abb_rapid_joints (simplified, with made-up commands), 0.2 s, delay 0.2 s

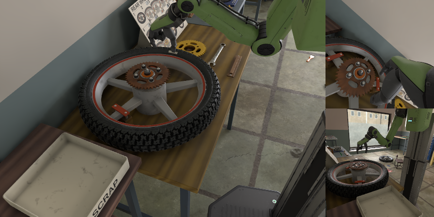R joints 7 17 120 -92 18, 482 -273 263, -3 -11 -99, 96 -28 0, 42, tips 15 7 124, 16 85 125, 6 43 75, -10 41 66. Torso joints 896. Base. Camera 272 550 777, 19 -69 -70, -97 -22 -6
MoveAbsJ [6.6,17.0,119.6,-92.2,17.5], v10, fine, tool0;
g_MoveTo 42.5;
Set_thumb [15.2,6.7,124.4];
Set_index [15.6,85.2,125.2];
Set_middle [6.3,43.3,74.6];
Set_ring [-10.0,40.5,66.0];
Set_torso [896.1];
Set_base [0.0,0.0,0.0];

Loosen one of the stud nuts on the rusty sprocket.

MoveAbsJ [7.1,15.7,111.7,-84.9,17.5], v200, fine, tool0;
g_MoveTo 17.5;
Set_thumb [15.2,23.3,124.4];
Set_index [15.5,65.4,125.3];
Set_middle [6.3,43.3,74.5];
Set_ring [-10.0,40.5,65.8];
